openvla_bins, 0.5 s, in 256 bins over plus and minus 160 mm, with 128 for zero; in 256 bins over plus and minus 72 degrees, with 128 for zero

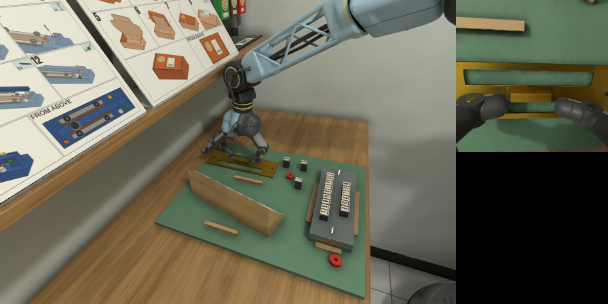R 43 16 813, 1 81 59, -91 -24 34, 50, tips 0 -38 160, 30 122 159, 0 35 161, -30 124 158. Camera 511, -8 -82 -56

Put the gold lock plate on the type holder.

129 135 132 128 128 128 84 128 128 128 128 128 128 128 128 128 128 128 128
